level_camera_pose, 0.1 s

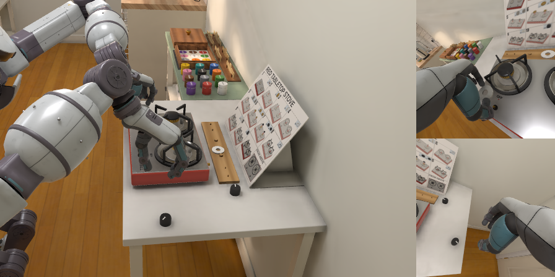R -71 605 810, 0 100 0, 98 0 -18, 43, tips 22 26 153, 33 90 154, 9 89 154. L -185 715 1306, 2 100 0, -52 1 -85, 22, tips 24 -28 133, 26 -87 135, 9 -55 81. Base. Camera 843, 4 53 84, 100 -8 0
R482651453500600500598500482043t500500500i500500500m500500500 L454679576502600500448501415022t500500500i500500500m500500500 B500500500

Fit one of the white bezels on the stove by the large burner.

Rt500501500 L446685575501600500450500413007t500498499i501504499m500500501
